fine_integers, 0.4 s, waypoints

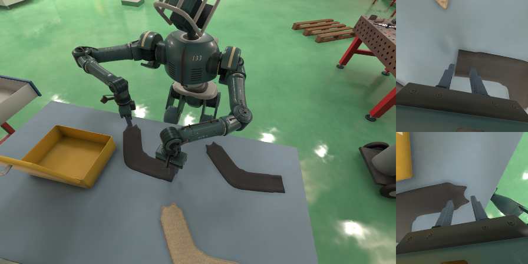R 374 -206 49, 3 2 -100, -84 -53 -4, 41. L 560 96 49, 0 -5 -100, -7 -100 5, 37. Base. Camera 904 275 735, -64 -15 -76, -29 96 6
37380,-20622,4883,-27246,14995,-263,4088,56043,9643,4939,30936,-1023,26,3678,0,0,0

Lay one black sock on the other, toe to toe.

37168,-20704,1314,-27262,14979,-271,4088,55980,9962,1359,30927,-1025,50,3678,-24,-10,0
